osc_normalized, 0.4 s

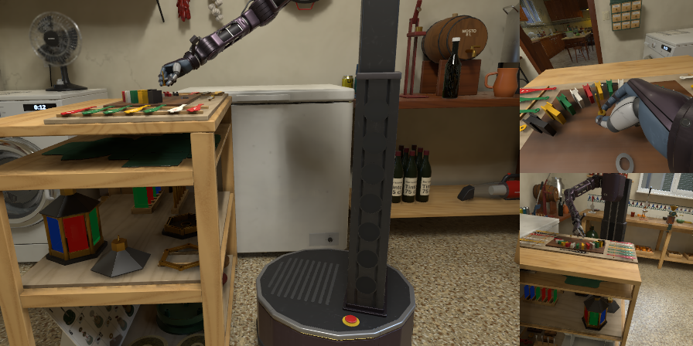R 561 30 904, -2 73 -68, 100 3 0, 3, tips 14 29 104, 13 51 105, 5 37 54, -8 35 49, -18 34 44. Base. Camera -140 1135 944, 31 -91 -27, -95 -32 -2

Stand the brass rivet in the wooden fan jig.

[-0.001, -0.006, -0.041, 0.015, 0.005, 0.014, 1.00, 0.000, 0.000, 0.000, 0.000, 0.000, 0.000, 0.000, 0.000, 0.000, 0.000, 0.000, 0.000, 0.000, 0.000, 0.000, 0.000, 0.000, 0.000]
